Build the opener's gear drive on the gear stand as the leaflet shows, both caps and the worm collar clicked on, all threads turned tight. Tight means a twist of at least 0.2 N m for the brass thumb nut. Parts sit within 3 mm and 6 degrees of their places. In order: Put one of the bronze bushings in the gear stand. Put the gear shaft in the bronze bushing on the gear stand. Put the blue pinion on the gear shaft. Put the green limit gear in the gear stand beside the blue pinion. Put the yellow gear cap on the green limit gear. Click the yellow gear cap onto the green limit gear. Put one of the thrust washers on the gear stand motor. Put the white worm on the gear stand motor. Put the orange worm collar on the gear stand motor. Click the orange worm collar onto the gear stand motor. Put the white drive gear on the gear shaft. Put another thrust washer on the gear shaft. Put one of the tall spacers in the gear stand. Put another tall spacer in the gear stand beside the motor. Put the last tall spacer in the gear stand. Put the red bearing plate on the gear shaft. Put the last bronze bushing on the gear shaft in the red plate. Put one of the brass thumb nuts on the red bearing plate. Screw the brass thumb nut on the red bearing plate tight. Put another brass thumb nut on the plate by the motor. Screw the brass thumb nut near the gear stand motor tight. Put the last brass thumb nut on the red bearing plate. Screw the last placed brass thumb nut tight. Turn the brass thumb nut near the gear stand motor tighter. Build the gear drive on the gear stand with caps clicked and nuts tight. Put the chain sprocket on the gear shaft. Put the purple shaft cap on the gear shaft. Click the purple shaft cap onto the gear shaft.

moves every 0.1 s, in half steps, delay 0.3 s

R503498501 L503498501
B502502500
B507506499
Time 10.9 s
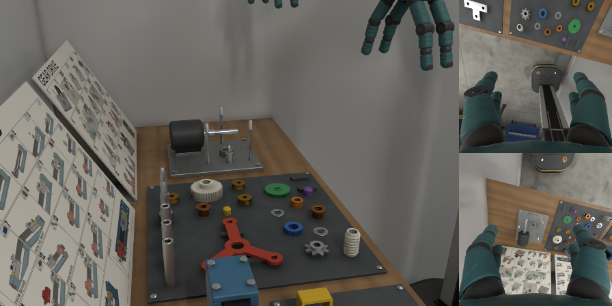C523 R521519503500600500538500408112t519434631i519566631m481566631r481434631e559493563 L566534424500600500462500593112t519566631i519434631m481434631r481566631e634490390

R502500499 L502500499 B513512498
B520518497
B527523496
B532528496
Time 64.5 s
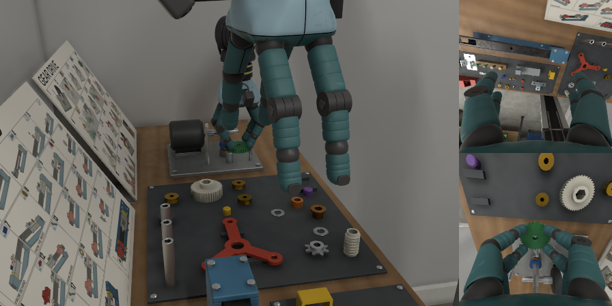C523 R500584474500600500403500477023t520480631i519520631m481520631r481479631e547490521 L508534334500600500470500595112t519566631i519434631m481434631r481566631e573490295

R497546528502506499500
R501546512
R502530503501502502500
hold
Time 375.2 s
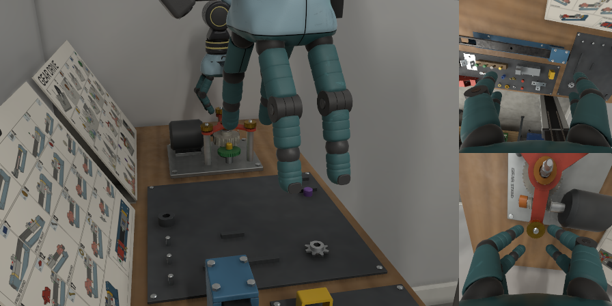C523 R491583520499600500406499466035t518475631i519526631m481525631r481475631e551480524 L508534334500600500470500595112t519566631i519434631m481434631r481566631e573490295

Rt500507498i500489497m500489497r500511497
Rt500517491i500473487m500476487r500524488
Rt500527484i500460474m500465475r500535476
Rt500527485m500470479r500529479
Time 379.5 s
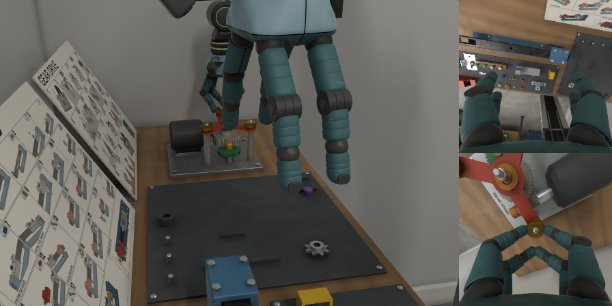C523 R494584520499600501406499535020t519482630i519518630m481505625r481495625e552477525 L508534334500600500470500595112t519566631i519434631m481434631r481566631e573490295

hold
hold
R505496497500518500500
R507496496500532500500
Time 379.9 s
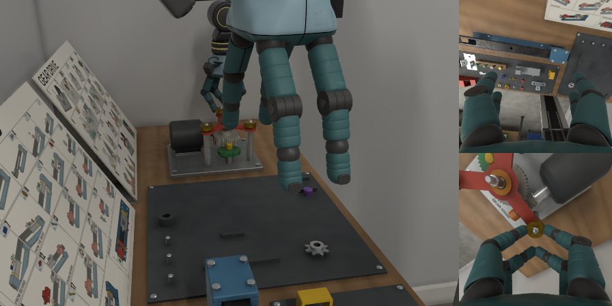C523 R495584520499600501410499543020t519482630i519518630m481505625r481495625e552477525 L508534334500600500470500595112t519566631i519434631m481434631r481566631e573490295

R507496496500530500500
hold
R503496498498508501500
hold
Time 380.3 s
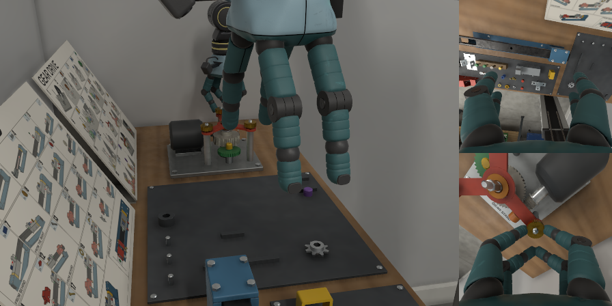C523 R495584519500600501415499553020t519482630i519518630m481505625r481495625e552477525 L508534334500600500470500595112t519566631i519434631m481434631r481566631e573490295

hold
hold
R505496497500518500500
R507496496500534500500
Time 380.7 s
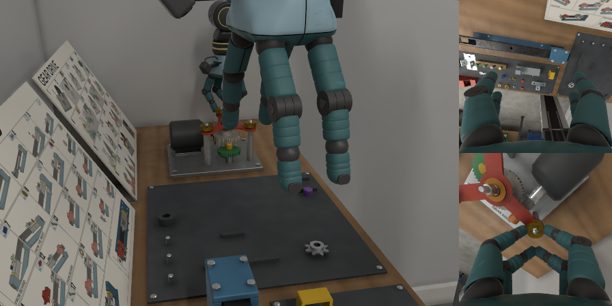C523 R495584519499600500417499556020t519482630i519518630m481505625r481495625e552476525 L508534334500600500470500595112t519566631i519434631m481434631r481566631e573490295

R507496496500532500500
hold
hold
hold
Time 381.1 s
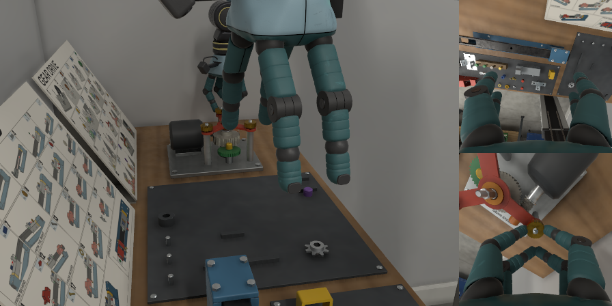C523 R496584519499600501426499567020t518482630i519518630m481505625r481495625e552476525 L508534334500600500470500595112t519566631i519434631m481434631r481566631e573490295

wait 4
R503494498
hold
Ri499459470
hold
hold
R504494495500520500500
R506494494500534500500
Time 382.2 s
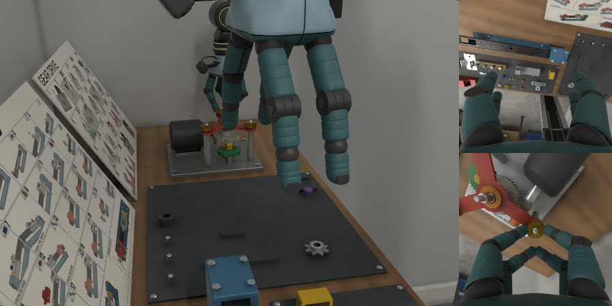C523 R496584519500600501427499568020t518482630i519518630m481505625r481495625e552476525 L508534334500600500470500595112t519566631i519434631m481434631r481566631e573490295

R506494494500532500500
hold
hold
hold
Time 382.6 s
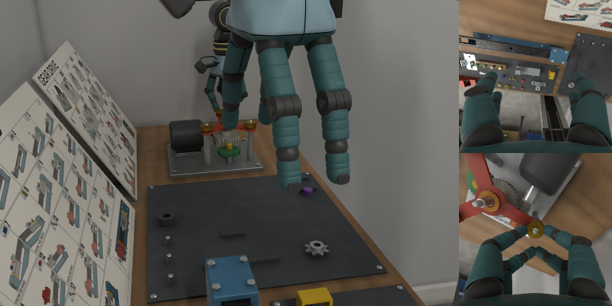C523 R496584518500600501436499577020t518482630i519518630m481505625r481495625e552476525 L508534334500600500470500595112t519566631i519434631m481434631r481566631e573490295

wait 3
R503494498
hold
hold
R504494495498520501500
R506494494498534501500
R506494494498532501500
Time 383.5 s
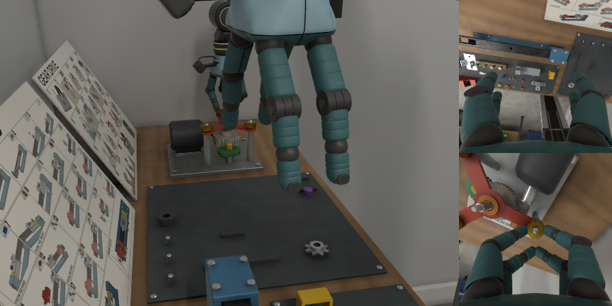C523 R496583518500600501438499579020t518482630i519518630m481505625r481495625e552476525 L508534334500600500470500595112t519566631i519434631m481434631r481566631e573490295

hold
Rt501526487i499459470
Ri499459470
Ri499459470
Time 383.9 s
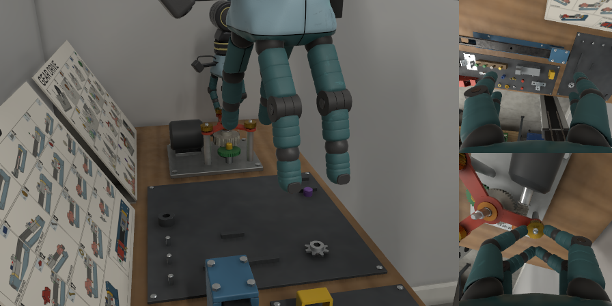C523 R496583517500600500451500587020t518482630i519518630m481505625r481495625e552476525 L508534334500600500470500595112t519566631i519434631m481434631r481566631e573490295

Ri499459470
R505494497501512502500i499459470
R506494494501528502500i499459470
R507494493500534500500i499459470
R506494494500526500500i499459469
Ri499459469
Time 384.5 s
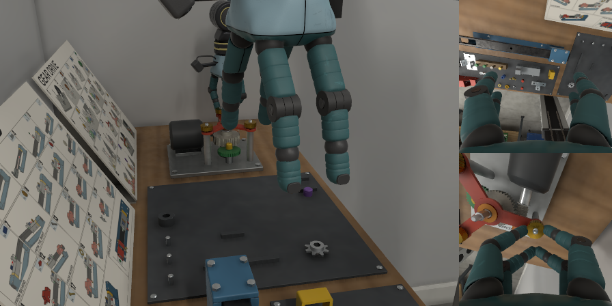C523 R497583517500600500454500589020t518482630i519518630m481505625r481495625e552475525 L508534334500600500470500595112t519566631i519434631m481434631r481566631e573490295

Ri499459469
Ri499459469
Ri499459469
R499494496500504500500i499459470
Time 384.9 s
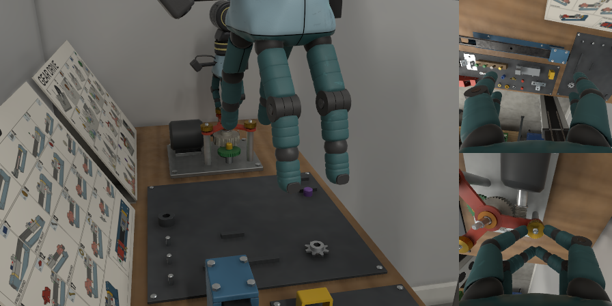C523 R497583517500600501466499594020t518482630i519518630m481505625r481495625e552475525 L508534334500600500470500595112t519566631i519434631m481434631r481566631e573490295

R501494494499518503500i499459470
R502494492499532503500i499459469
R502494492499528503500i499459469
R500494493500518500500i499459470
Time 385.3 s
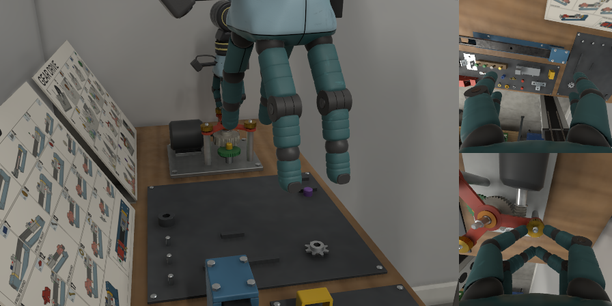C523 R497583517501600501467500595020t519482630i519518630m481505625r481495625e552475525 L508534334500600500470500595112t519566631i519434631m481434631r481566631e573490295

Ri499459470
Ri499459469
Ri499459469
Ri499460470
